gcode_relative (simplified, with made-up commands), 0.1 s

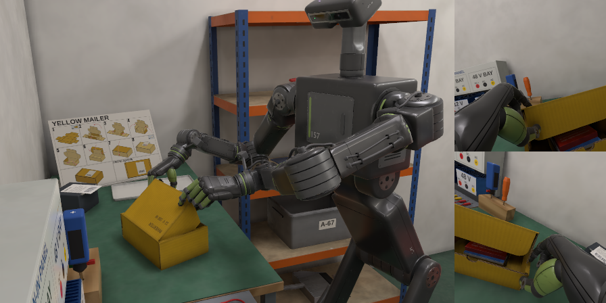R 448 -343 87, 19 33 -92, 98 -3 19, 18, tips 15 24 124, 15 70 125, 6 44 75, -10 40 66, -21 39 59. L 454 -141 139, 58 -44 -68, -79 -14 -59, 18, tips 15 -24 124, 15 -71 125, 7 -44 66, -10 -42 60, -21 -41 54. Base. Camera 877 761 556, -50 -82 -27, -85 52 -3

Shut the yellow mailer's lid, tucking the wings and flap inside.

T1 G91 G1 X0.0 Y0.0 Z0.0 A0.0 B0.0 C0.0 S17.5
T2 G91 G1 X-3.1 Y-0.2 Z-6.8 A0.2 B-3.0 C0.2 S14.8
T2 M100 (index) -0.1 -2.1 0.2
T2 M100 (middle) 0.0 0.5 1.2
